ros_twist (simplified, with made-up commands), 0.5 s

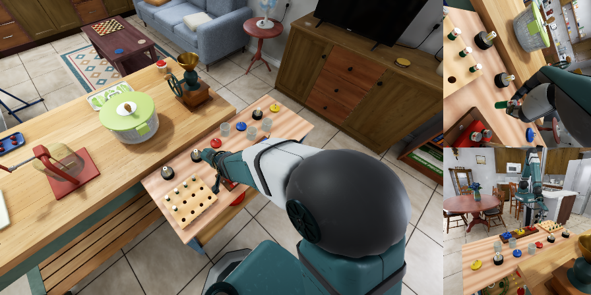R 198 522 135, 33 8 -94, -16 99 2, 2, tips 15 36 124, 17 59 125, 6 45 63. Base. Head 50 57. Camera -15 227 805, 35 42 -84, 77 -64 0

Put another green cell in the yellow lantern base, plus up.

twist: {linear: {x: 0.227, y: -0.071, z: -0.005}, angular: {x: 0.01, y: -0.01, z: -0.44}}
gripper: {position: 0.000}
thumb: {thumb_x: 0.000, thumb_y: 0.000, thumb_z: 0.000}
index: {index_x: 0.000, index_y: 0.000, index_z: 0.000}
middle: {middle_x: 0.000, middle_y: 0.000, middle_z: 0.000}
cmd_vel: {linear: {x: 0.000, y: 0.000}, angular: {z: 0.000}}
head: {pan: 0.00, tilt: 0.00}
